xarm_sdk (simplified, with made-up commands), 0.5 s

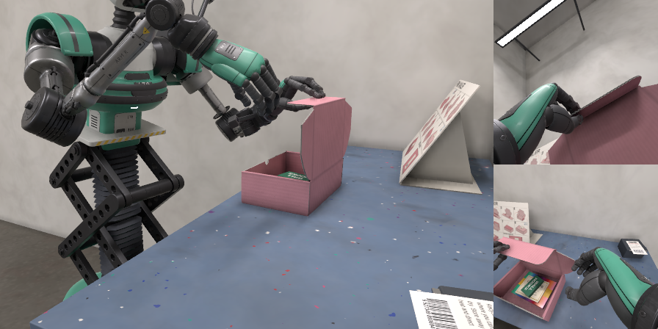R 643 -144 1022, -7 58 -81, 99 14 1, 35, tips 15 22 124, 21 72 126, 4 71 125, -12 72 122, -27 75 109. L 638 101 1010, 99 2 -14, -14 0 -99, 2, tips 15 -38 124, 20 -55 127, 5 -55 125, -13 -54 122, -26 -52 110. Base. Camera 1057 -742 1089, -57 78 -25, 80 59 1
right.set_servo_cartesian([642.6, -143.8, 1021.9, 179.2, -36.0, 98.6])
right.set_gripper_position(308)
right.move_thumb(15.3, 21.9, 124.2)
right.move_index(21.2, 71.8, 125.5)
right.move_middle(3.7, 71.5, 125.1)
right.move_ring(-12.3, 72.4, 121.8)
right.move_little(-27.0, 74.7, 109.1)
left.set_servo_cartesian([637.8, 101.3, 1010.1, -97.8, 0.0, -88.8])
left.set_gripper_position(17)
left.move_thumb(15.3, -37.6, 123.9)
left.move_index(19.7, -54.5, 126.6)
left.move_middle(4.5, -54.5, 124.8)
left.move_ring(-13.5, -53.9, 122.3)
left.move_little(-26.4, -52.4, 109.7)
base.move(0.0, 0.0, 0.0)

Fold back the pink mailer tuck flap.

right.set_servo_cartesian([643.6, -143.5, 1021.4, 179.3, -36.0, 98.6])
right.set_gripper_position(306)
right.move_thumb(15.4, 22.4, 124.4)
right.move_middle(3.7, 71.6, 125.2)
right.move_ring(-12.3, 71.9, 121.8)
right.move_little(-27.1, 74.5, 109.0)
left.set_servo_cartesian([645.1, 102.3, 988.4, -101.8, 0.0, -86.7])
left.set_gripper_position(313)
left.move_thumb(15.2, -23.3, 124.0)
left.move_index(20.0, -75.4, 123.4)
left.move_middle(4.4, -74.9, 124.4)
left.move_ring(-12.7, -71.1, 120.9)
left.move_little(-27.3, -70.6, 109.7)
base.move(0.0, 0.1, 0.0)
